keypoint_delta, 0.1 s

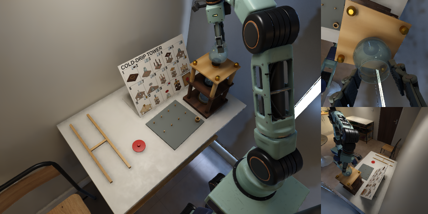R 264 525 741, 34 94 -8, 25 -1 97, 57. Base. Camera 914, 1 80 60, 100 -1 0

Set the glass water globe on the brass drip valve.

R500503500502499510497499490 B500500500
